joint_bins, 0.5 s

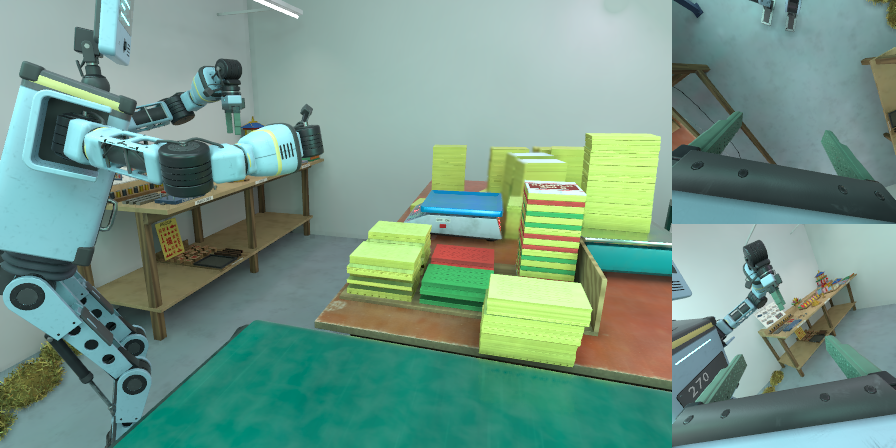R joints 94 58 -65 81 -16 74 -67, 527 -232 371, -7 100 -4, 97 6 -26, 110. L joints 121 29 -69 89 -82 115 -117, 503 157 380, 0 0 -100, 0 100 0, 110. Torso joints 444. Base. Camera 138 -1401 464, 43 86 -27, 89 -45 -2

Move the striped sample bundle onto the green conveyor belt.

169 80 92 90 44 161 149 255 128 128 128 128 128 128 128 255 128 128 128 128
